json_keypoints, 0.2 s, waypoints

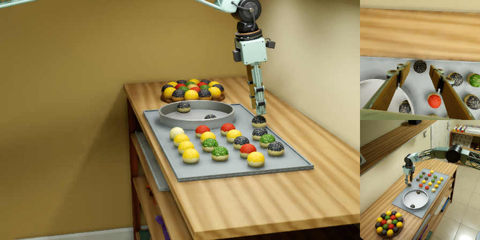R 1163 114 91, 15 2 -99, -9 -100 -3, 63. Base. Camera 520 -1830 630, 18 94 -28, 98 -19 -2
{"arm": {"points": [1144.5, 111.9, 209.4, 1166.3, 155.3, 92.0, 1159.0, 72.3, 89.6]}, "base": [0.0, 0.0, 0.000]}

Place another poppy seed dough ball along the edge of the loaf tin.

{"arm": {"points": [1144.9, 112.8, 179.4, 1166.9, 156.1, 62.0, 1159.5, 73.1, 59.6]}, "base": [0.0, -0.2, 0.000]}
